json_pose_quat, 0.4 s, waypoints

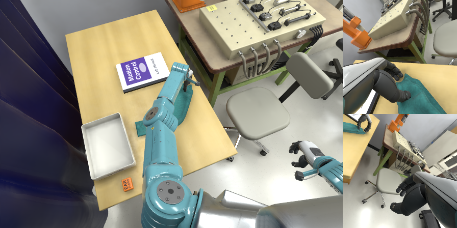R 400 -132 888, 0 0 -100, 99 17 0, 31, tips 15 24 124, 21 70 125, 4 70 125. L 660 378 769, -13 -1 -99, -99 -5 13, 43, tips 15 -18 125, 21 -75 125, 4 -76 125. Base. Camera 76 216 1616, 41 19 -89, 35 -93 -3
{"right": {"position": [0.400, -0.132, 0.888], "rotation": [0.002, 0.645, 0.764, 0.000], "gripper": 0.031, "thumb": [0.015, 0.024, 0.124], "index": [0.021, 0.070, 0.125], "middle": [0.004, 0.070, 0.125]}, "left": {"position": [0.660, 0.378, 0.769], "rotation": [0.048, 0.724, -0.686, -0.041], "gripper": 0.043, "thumb": [0.015, -0.018, 0.125], "index": [0.021, -0.075, 0.125], "middle": [0.004, -0.076, 0.125]}, "base": [0.000, 0.000, 0.000]}

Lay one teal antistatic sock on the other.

{"right": {"thumb": [0.015, 0.024, 0.125], "index": [0.021, 0.069, 0.126]}, "left": {"position": [0.660, 0.378, 0.764], "rotation": [0.047, 0.725, -0.686, -0.041], "gripper": 0.036, "thumb": [0.015, -0.024, 0.125], "index": [0.021, -0.070, 0.126], "middle": [0.004, -0.071, 0.126]}}
